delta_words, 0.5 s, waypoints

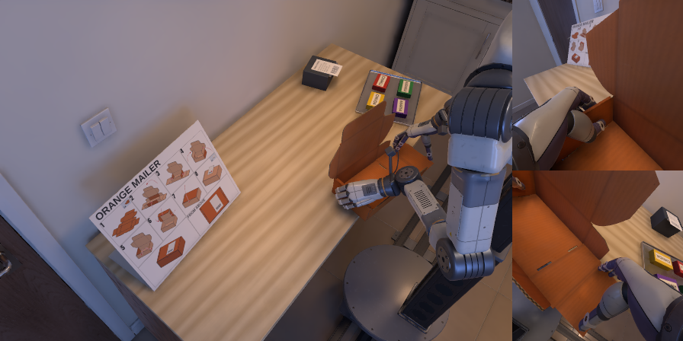R 564 1074 930, 7 97 -23, -83 19 52, 96, tips 15 -12 123, 21 106 124, 4 114 123, -13 107 121, -28 102 104. L 285 1067 751, -36 84 40, 91 22 35, 3, tips 17 -39 122, 20 -60 124, 5 -55 122, -12 -56 122, -27 -58 110. Base. Camera 1103, 0 78 62, 100 0 0

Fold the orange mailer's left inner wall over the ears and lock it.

R right 7 down 12 near 5 tipnear 3 tipright 3 close 4t500500500i500501500m501481506r500500500l499502498 L left 4 near 1 tipaway 1 cw 1 tipright 3 close 3t499475488i499525490m500506499r500502500l500500500 B500500500
